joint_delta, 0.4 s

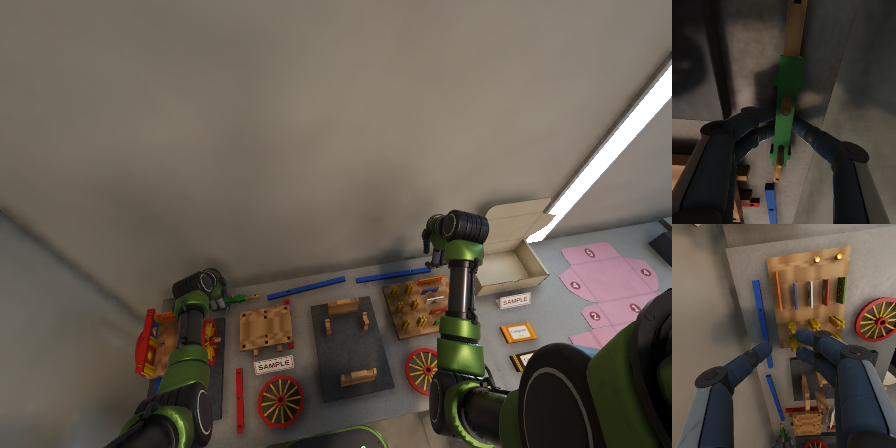R joints 20 6 105 13 -74 160, 538 -365 1033, 0 0 -100, -100 0 0, 25, tips 0 -22 145, 12 21 146, -12 21 146. L joints 9 15 60 14 -37 164, 604 273 837, 0 -7 -100, 100 0 0, 15, tips 0 16 144, 12 -16 146, -12 -16 145. Torso joints 794. Base. Head -10 51. Camera 108 -14 1793, 61 -11 -78, -17 -98 0

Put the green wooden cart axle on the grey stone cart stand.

R500500500500500500501t500500500i500500500m500500500 L500500500501500499485t500489496i500510497m500509497 B500500500
